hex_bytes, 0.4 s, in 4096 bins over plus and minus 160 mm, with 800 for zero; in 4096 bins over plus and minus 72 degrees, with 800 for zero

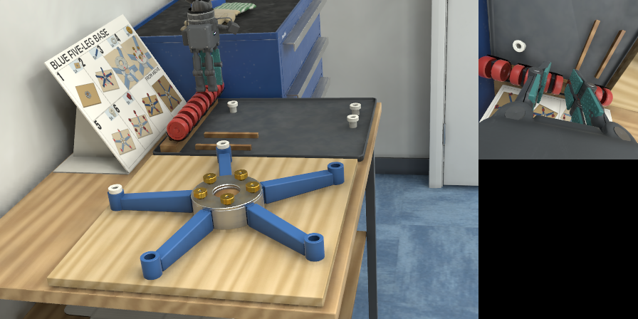R -126 527 1621, 0 100 0, -26 0 -97, 38. Base. Camera 657, -4 42 91, 99 10 0

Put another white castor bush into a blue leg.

8B13C297F800800800A99800800800
